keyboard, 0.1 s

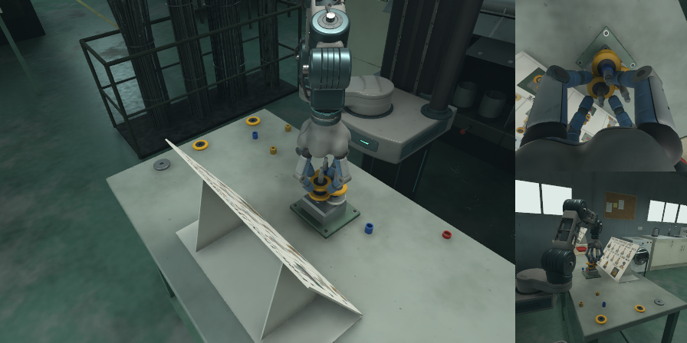R 110 527 577, 0 100 0, 60 0 -80, 48, tips 0 -34 157, 33 0 157, 0 33 158, -34 0 157. Base. Camera 1503, -4 65 76, 100 6 0

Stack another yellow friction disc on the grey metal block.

> r1 x3 index 3 1 1 middle 1 3 1 ring -2 1 1
